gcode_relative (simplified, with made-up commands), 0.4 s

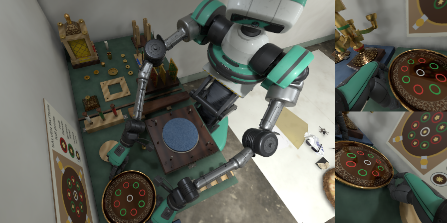R 744 -38 -4, 19 9 -98, 98 10 20, 0, tips 33 78 95, 23 111 121, 5 40 64, -10 37 58, -22 37 54. L 758 183 14, 12 -35 -93, -93 -36 1, 60, tips 11 4 123, 13 -99 124, 7 -44 74, -10 -40 66, -21 -39 59. Base. Camera 755 188 805, -40 -31 -86, -71 70 8

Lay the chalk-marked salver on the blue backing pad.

T1 G91 G1 X0.1 Y-0.3 Z6.2 A0.0 B0.0 C0.0 S0.5
T1 M100 (index) 3.0 -0.8 -0.2
T2 G91 G1 X0.4 Y0.2 Z5.7 A0.0 B0.0 C0.0 S44.7
T2 M100 (thumb) 2.1 -0.2 0.4
T2 M100 (index) 2.4 3.2 0.7
